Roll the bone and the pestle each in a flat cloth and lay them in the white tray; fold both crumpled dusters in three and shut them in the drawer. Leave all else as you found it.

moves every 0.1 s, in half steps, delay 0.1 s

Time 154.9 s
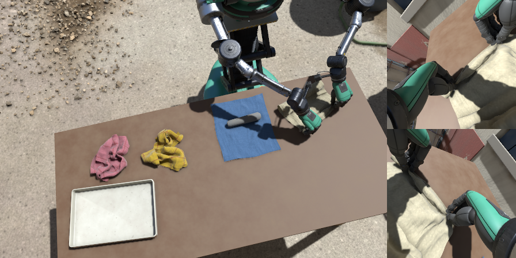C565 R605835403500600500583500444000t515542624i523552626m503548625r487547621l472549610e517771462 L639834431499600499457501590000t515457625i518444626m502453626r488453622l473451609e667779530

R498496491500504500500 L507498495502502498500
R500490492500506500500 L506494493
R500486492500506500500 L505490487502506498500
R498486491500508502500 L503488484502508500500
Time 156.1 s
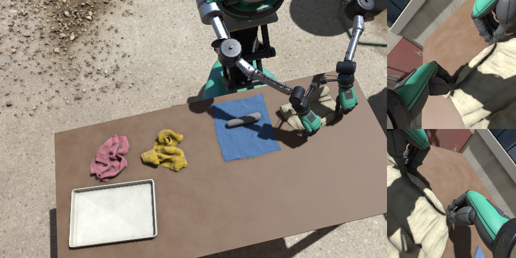C565 R604832399500600500570500429000t516547623i524554626m503547625r487547621l472549610e517769461 L642832421500600501474499597000t515457625i518444626m502452626r488453622l473451609e665778525

R493500492500514500500 L503498476500512500500
R495500493500512500500 L505500477500512500500
R495500495500512500500 L505500478500512500500
R495498495500510502500 L504500482500510500500
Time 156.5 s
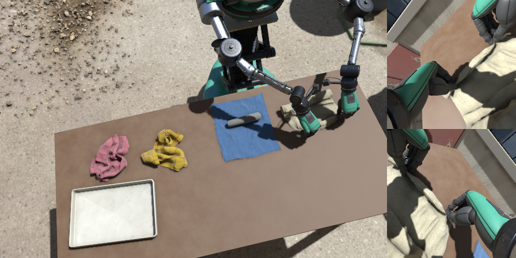C565 R603832397500600500563500423000t516547623i524554626m503546625r487547621l472549610e517768461 L643832416500600501483499599000t515457625i518444626m502452626r488453622l473451609e664778522

R497498497500508502500 L503498488500508500500
L502498492
R498500500500502500500
L500500500
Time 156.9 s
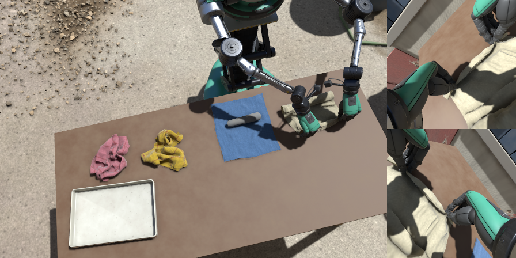C565 R602832397499600500560500420000t516547623i524554626m503546625r487547621l472549610e517768461 L643831414500600501488499599000t515457625i518444626m502452626r488453622l473451609e663778519

hold
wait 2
R500496502 L500498502
R499492504 L499494504500502500500
R497486505 L499488506
